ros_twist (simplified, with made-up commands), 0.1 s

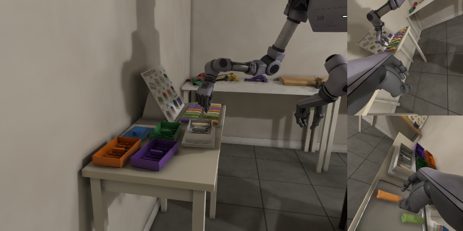R 468 -345 81, -3 -8 -100, 76 64 -7, 12, tips 15 27 124, 22 66 126, 5 43 74, -11 40 65, -27 38 59. L 298 140 125, 0 -5 -100, -14 99 -5, 22, tips 15 -28 124, 22 -65 126, 5 -65 125, -11 -40 66, -27 -38 59. Base. Camera 1133 867 455, -35 -89 -29, -93 37 0

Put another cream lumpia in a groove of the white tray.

right_twist: {linear: {x: -0.174, y: -0.215, z: -0.041}, angular: {x: 0.18, y: -0.13, z: -0.03}}
right_gripper: {position: 0.012}
right_thumb: {thumb_x: 0.000, thumb_y: 0.000, thumb_z: 0.000}
right_index: {index_x: 0.000, index_y: 0.000, index_z: 0.000}
right_middle: {middle_x: 0.000, middle_y: 0.000, middle_z: 0.000}
right_ring: {ring_x: 0.000, ring_y: 0.000, ring_z: 0.000}
right_little: {little_x: 0.000, little_y: 0.000, little_z: 0.000}
left_twist: {linear: {x: 0.000, y: 0.000, z: 0.000}, angular: {x: 0.00, y: 0.00, z: 0.00}}
left_gripper: {position: 0.021}
left_thumb: {thumb_x: 0.000, thumb_y: 0.000, thumb_z: 0.000}
left_index: {index_x: 0.000, index_y: 0.000, index_z: 0.000}
left_middle: {middle_x: 0.000, middle_y: 0.000, middle_z: 0.000}
left_ring: {ring_x: 0.000, ring_y: 0.000, ring_z: 0.000}
left_little: {little_x: 0.000, little_y: 0.000, little_z: 0.000}
cmd_vel: {linear: {x: 0.000, y: 0.000}, angular: {z: 0.00}}
